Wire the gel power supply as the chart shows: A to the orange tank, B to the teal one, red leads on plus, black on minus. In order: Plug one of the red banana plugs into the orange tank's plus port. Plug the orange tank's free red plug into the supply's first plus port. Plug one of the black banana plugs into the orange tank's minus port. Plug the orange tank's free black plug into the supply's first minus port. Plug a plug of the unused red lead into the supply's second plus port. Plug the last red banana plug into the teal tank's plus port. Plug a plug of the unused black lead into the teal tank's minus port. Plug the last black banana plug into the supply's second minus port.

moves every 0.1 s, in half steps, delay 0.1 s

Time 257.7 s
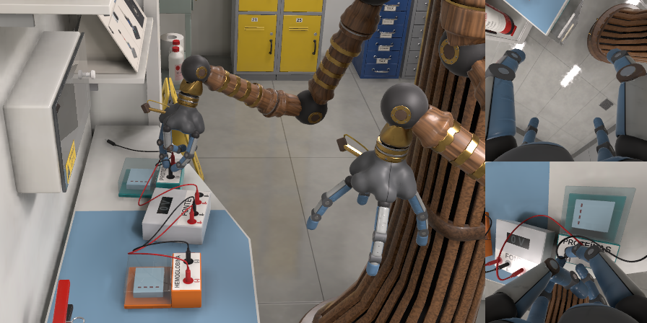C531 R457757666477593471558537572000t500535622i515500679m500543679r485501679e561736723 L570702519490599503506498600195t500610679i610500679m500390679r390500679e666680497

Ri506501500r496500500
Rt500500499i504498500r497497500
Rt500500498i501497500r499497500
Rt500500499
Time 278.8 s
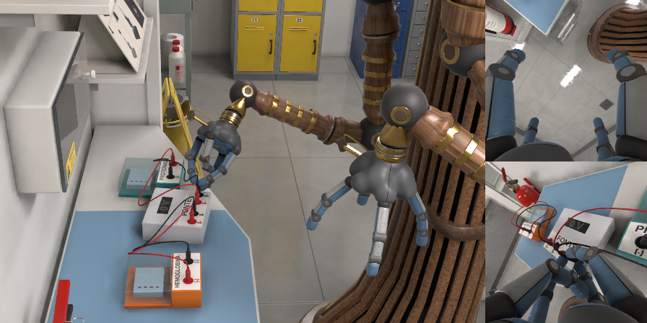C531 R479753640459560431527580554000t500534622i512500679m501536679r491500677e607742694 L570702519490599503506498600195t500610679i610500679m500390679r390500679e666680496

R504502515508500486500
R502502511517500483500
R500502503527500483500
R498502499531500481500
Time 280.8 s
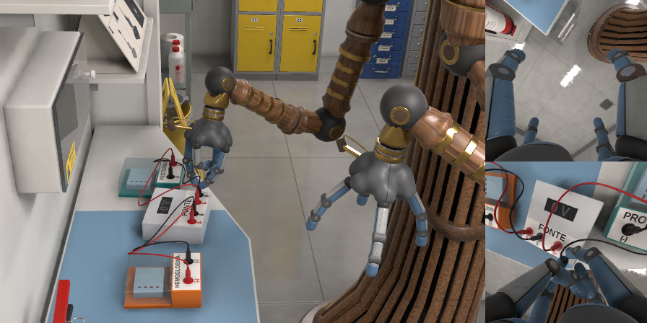C531 R479756641483593467546537580000t500534622i512502679m500539679r490502678e573741705 L569702519490599503506498600195t500610679i610500679m500390679r390500679e666680496

Ri487496492r513494492
hold
Ri506499501m500506500r494498501
hold
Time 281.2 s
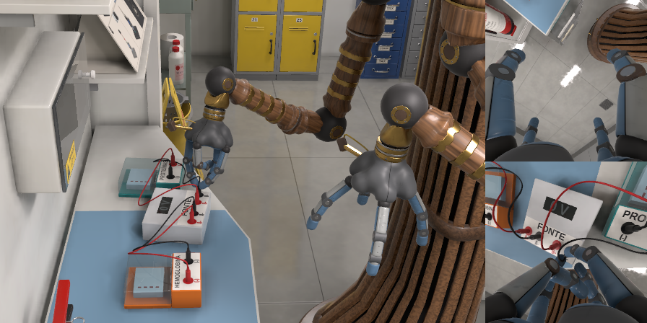C531 R479756642483593467546537580000t500534622i512496679m500540679r490496678e574741705 L570702519490599503506498600195t500610679i610500679m500390679r390500679e666680497

Rt500500499i506501501r494501501
Ri506502501r494503501
Ri505503500r494503500
Ri502502499r496502500
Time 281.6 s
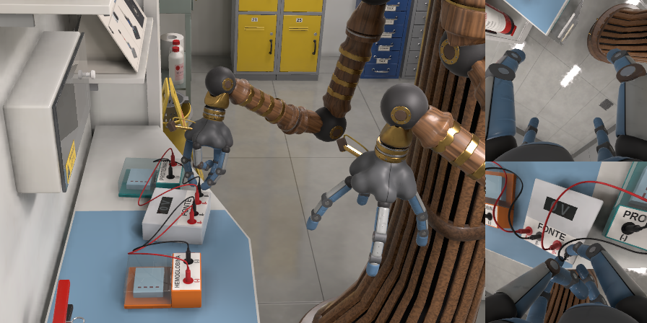C531 R479756642483593467546537580000t500534621i519498680m500545679r483498679e574741705 L570702519490599503506498600195t500610679i610500679m500390679r390500679e666680497

Rt500500501
Rr500501500
Ri500501500
hold
hold
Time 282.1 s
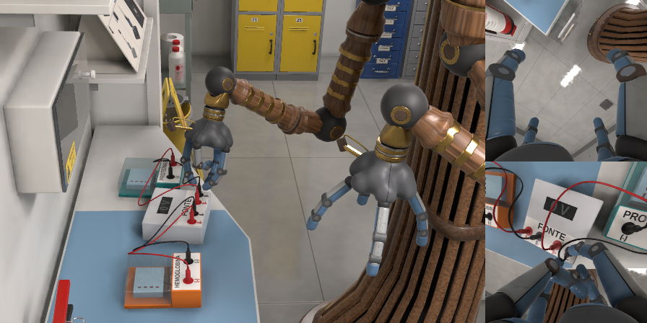C531 R479756642483593467546537580000t500534622i520500679m500545679r480500679e574741705 L570702519490599503506498600195t500610679i610500679m500390679r390500679e666680497

Rt500500499
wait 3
Rt500500501
Re502500491
hold
Re503500490
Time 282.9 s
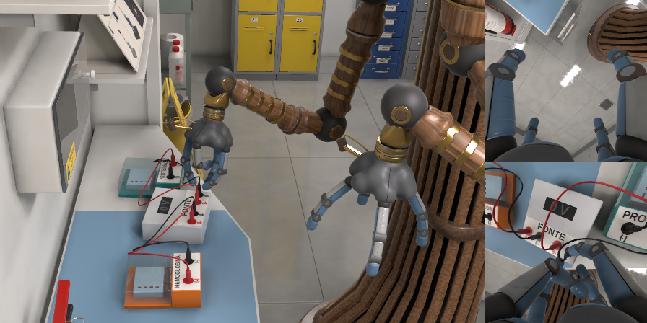C531 R479756642483593467546537580000t500534621i520500679m500545679r480500679e574741705 L570702519490599503506498600195t500610679i610500679m500390679r390500679e666680497

hold
Rt500500499e503500490
hold
hold
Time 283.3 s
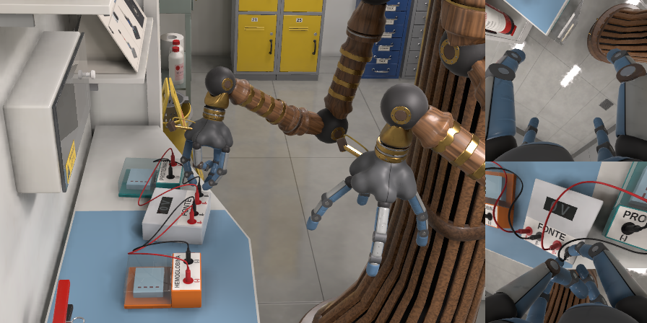C531 R479756642483593467546537580000t500534621i520500679m500545679r480500679e575741703 L570702519490599503506498600195t500610679i610500679m500390679r390500679e666680497

Re503502490
Rt500500501
hold
Re502500491
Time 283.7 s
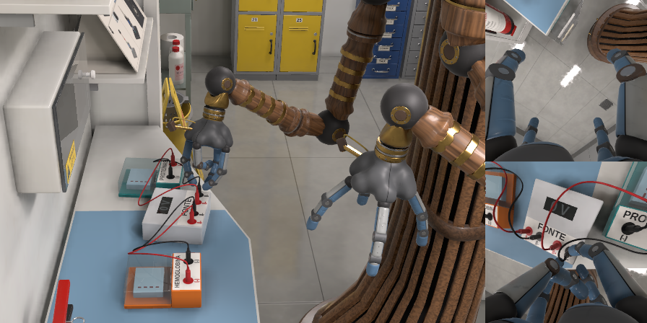C531 R479756641483593467546537580000t500534621i520500679m500545679r480500679e575741701 L570702519490599503506498600195t500610679i610500679m500390679r390500679e666680496

hold
hold
Rt500500499e503500490
hold
